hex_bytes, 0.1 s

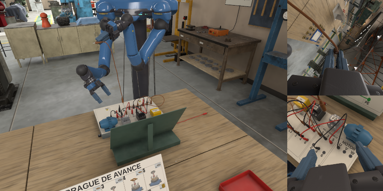R -272 629 1033, 57 78 -23, -38 0 -93, 94. L -248 252 1012, -65 36 -67, 1 -88 -48, 10. Base. Camera 846, -1 51 86, 100 2 0

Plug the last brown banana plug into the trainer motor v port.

800800800800800800000800800800800800800FFF800800800
